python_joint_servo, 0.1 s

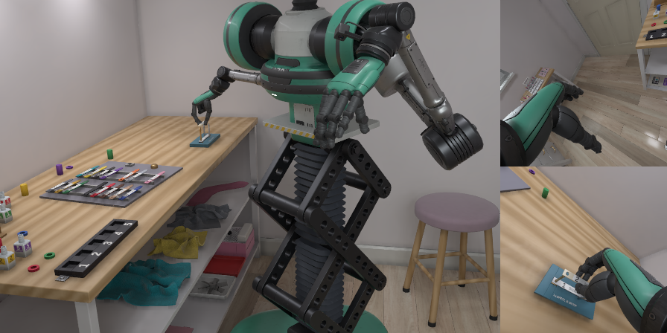R joints -48 19 89 73 77 -59 -43, -116 -752 90, 2 -3 -100, 61 -79 4, 9, tips 15 34 124, 25 57 126, 6 58 125, -10 43 56, -22 42 51. L joints -4 44 50 138 65 -109 9, 321 404 333, 0 0 -100, -100 0 0, 96, tips 15 12 123, 21 -106 124, 4 -106 125, -13 -107 122, -28 -104 102. Torso joints 299. Base. Camera 1012 1027 576, -58 -75 -31, -79 62 -4
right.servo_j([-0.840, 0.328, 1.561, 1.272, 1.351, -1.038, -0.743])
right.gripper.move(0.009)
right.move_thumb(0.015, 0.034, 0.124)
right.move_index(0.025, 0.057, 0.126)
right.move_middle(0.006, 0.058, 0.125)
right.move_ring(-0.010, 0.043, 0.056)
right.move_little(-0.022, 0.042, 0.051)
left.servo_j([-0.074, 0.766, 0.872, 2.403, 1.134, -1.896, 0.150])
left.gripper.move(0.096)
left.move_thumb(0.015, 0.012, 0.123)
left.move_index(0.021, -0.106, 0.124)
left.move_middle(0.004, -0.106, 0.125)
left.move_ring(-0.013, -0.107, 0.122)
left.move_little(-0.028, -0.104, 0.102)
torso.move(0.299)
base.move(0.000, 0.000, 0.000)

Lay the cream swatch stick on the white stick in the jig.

right.servo_j([-0.833, 0.328, 1.554, 1.262, 1.350, -1.030, -0.752])
right.gripper.move(0.000)
right.move_thumb(0.018, 0.052, 0.118)
right.move_index(0.022, 0.047, 0.122)
right.move_middle(0.005, 0.050, 0.121)
right.move_little(-0.021, 0.042, 0.051)
